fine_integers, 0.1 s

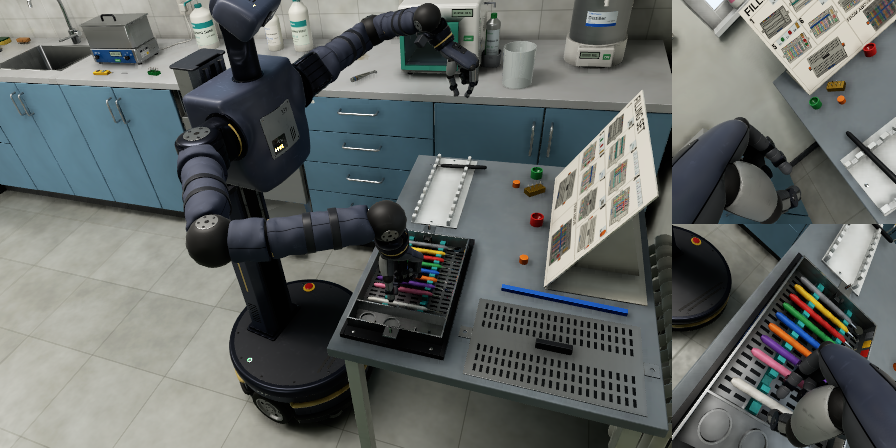R 549 -250 926, 7 -33 -94, -13 93 -33, 5, tips 15 33 124, 16 61 125, 6 45 73, -10 41 65, -21 39 59. L 462 392 1075, 0 0 -100, -100 -6 0, 5, tips 15 -32 124, 16 -61 126, 7 -43 74, -10 -40 66, -21 -39 60. Base. Camera 913 -904 1707, -47 63 -61, 85 51 -13
54942,-25000,92556,-2237,30393,-5191,549,1504,3258,12445,1572,6114,12508,619,4501,7266,-969,4084,6519,-2112,3930,5943,46189,39175,107545,22809,-21542,25,542,1530,-3198,12433,1602,-6137,12561,660,-4343,7419,-972,-4044,6581,-2142,-3931,5970,0,0,0

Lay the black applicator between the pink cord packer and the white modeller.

54682,-25510,95427,-811,30665,-4898,564,1511,3236,12449,1558,6106,12503,615,4406,7320,-973,4066,6517,-2089,3935,5953,46538,38234,106703,24061,-20138,-108,553,1522,-3208,12432,1594,-6074,12559,656,-4333,7417,-978,-4053,6554,-2122,-3934,5975,2,2,0
